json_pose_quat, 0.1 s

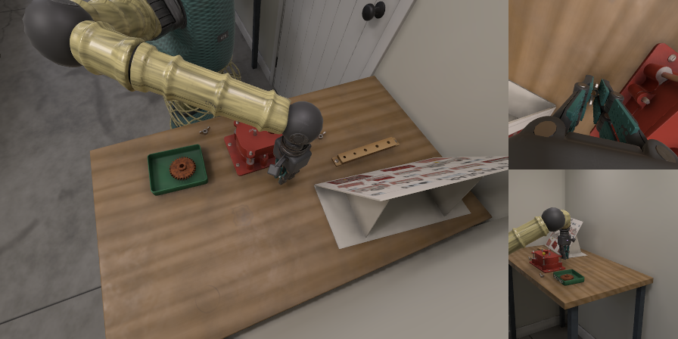R 809 -341 47, 0 0 -100, -97 25 0, 12. Base. Camera 941 -649 672, -29 36 -88, 74 67 4
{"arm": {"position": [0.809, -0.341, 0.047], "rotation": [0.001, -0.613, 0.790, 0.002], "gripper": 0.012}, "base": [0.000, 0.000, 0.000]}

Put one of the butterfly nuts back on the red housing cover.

{"arm": {"position": [0.810, -0.341, 0.100], "rotation": [0.000, -0.613, 0.790, 0.001], "gripper": 0.000}}
